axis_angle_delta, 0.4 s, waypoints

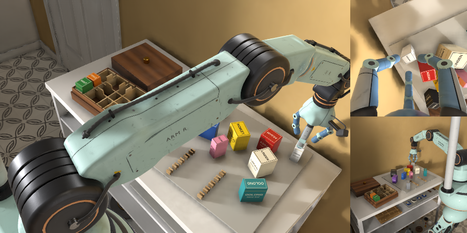R 675 -122 107, 0 1 -100, -66 75 0, 44, tips 0 -30 146, 26 15 146, -26 15 147. Base. Camera -77 -302 824, 51 49 -71, 73 -68 5

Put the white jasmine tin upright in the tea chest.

position: 0.1 -0.1 -1.9; rotation: -0.88 -0.47 -0.01 0.8; gripper: 4.5; thumb: 0.0 -0.1 0.0; index: 0.0 0.0 0.0; middle: 0.0 0.0 0.0
